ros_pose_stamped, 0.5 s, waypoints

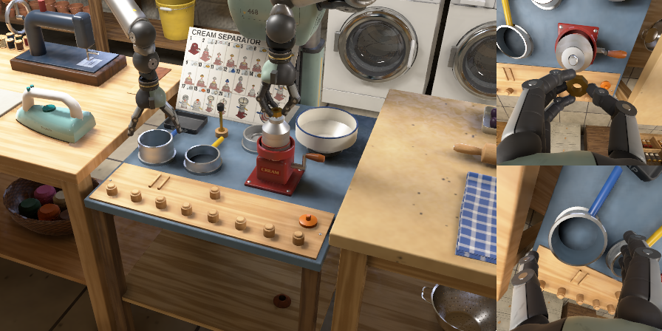R 457 -264 96, 0 0 -100, -57 82 1, 126, tips 0 -76 145, 23 74 146, 0 74 147, -23 74 146. L 471 148 257, 0 -1 -100, -1 100 -1, 28, tips 0 20 144, 23 -14 145, 0 -26 147, -23 -12 144. Base. Camera 1735 573 1010, -76 -31 -58, -37 93 -1
right_pose: {position: {x: 0.4568, y: -0.2637, z: 0.0963}, orientation: {x: 0.302, y: -0.953, z: -0.003, w: 0.002}}
right_gripper: {position: 0.1261}
right_thumb: {thumb_x: 0.0000, thumb_y: -0.0759, thumb_z: 0.1449}
right_index: {index_x: 0.0230, index_y: 0.0738, index_z: 0.1465}
right_middle: {middle_x: 0.0000, middle_y: 0.0736, middle_z: 0.1468}
right_ring: {ring_x: -0.0230, ring_y: 0.0740, ring_z: 0.1464}
left_pose: {position: {x: 0.4710, y: 0.1480, z: 0.2570}, orientation: {x: -0.007, y: 1.000, z: -0.006, w: 0.001}}
left_gripper: {position: 0.0277}
left_thumb: {thumb_x: 0.0000, thumb_y: 0.0198, thumb_z: 0.1438}
left_index: {index_x: 0.0230, index_y: -0.0142, index_z: 0.1448}
left_middle: {middle_x: 0.0000, middle_y: -0.0256, middle_z: 0.1472}
left_ring: {ring_x: -0.0230, ring_y: -0.0125, ring_z: 0.1441}
base: {forward: 0.0000, left: 0.0000, turn_left: 0.000}

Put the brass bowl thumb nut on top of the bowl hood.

right_pose: {position: {x: 0.4572, y: -0.2634, z: 0.0963}, orientation: {x: 0.302, y: -0.953, z: -0.003, w: 0.002}}
right_thumb: {thumb_x: 0.0000, thumb_y: -0.0758, thumb_z: 0.1449}
right_index: {index_x: 0.0230, index_y: 0.0730, index_z: 0.1467}
right_middle: {middle_x: 0.0000, middle_y: 0.0733, middle_z: 0.1468}
right_ring: {ring_x: -0.0230, ring_y: 0.0740, ring_z: 0.1465}
left_pose: {position: {x: 0.4377, y: 0.1331, z: 0.2527}, orientation: {x: -0.072, y: 0.997, z: -0.007, w: -0.004}}
left_gripper: {position: 0.0131}
left_thumb: {thumb_x: 0.0000, thumb_y: 0.0088, thumb_z: 0.1408}
left_index: {index_x: 0.0230, index_y: -0.0117, index_z: 0.1440}
left_middle: {middle_x: 0.0000, middle_y: -0.0082, middle_z: 0.1422}
left_ring: {ring_x: -0.0230, ring_y: -0.0125, ring_z: 0.1451}
base: {forward: 0.0001, left: 0.0001, turn_left: 0.000}
